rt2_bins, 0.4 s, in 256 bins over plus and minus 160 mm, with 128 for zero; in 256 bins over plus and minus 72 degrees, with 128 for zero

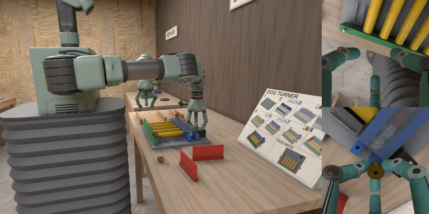R 554 78 74, 0 0 -100, 98 20 0, 21, tips 0 -18 146, 16 10 146, -16 9 146. L 340 302 163, 0 0 -100, 78 -63 0, 54, tips 0 35 147, 31 -18 147, -31 -18 147. Base. Camera 170 -808 387, 22 95 -21, 97 -23 -2

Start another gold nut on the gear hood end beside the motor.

0 128 128 126 128 128 128 244 128 128 128 128 128 128 128 128 128 128 128 128 128 128 128 157 128 128 128 128 128 128 128 128 128 128 128 128
